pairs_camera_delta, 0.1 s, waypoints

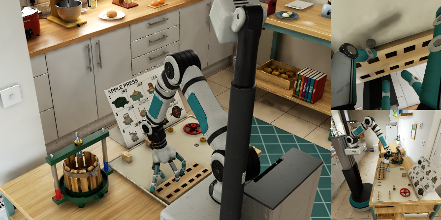R 27 277 1828, 31 88 37, 86 -10 -50, 67, tips 0 -42 145, 113 -37 129, 24 34 144, -24 34 144, -111 -36 131. Base. Camera 1251, 0 -85 -52

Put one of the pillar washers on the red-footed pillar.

position x=-1 y=+16 z=+11 rotation rx=+0.1 ry=+0.1 rz=+0.1 grip=+1 thumb thumb_x=+0 thumb_y=+0 thumb_z=+0 index index_x=+0 index_y=+0 index_z=+0 middle middle_x=+0 middle_y=+1 middle_z=+0 ring ring_x=+0 ring_y=+0 ring_z=+0 little little_x=-1 little_y=+0 little_z=-1 | base forward=+0 left=+0 turn_left=+0.0
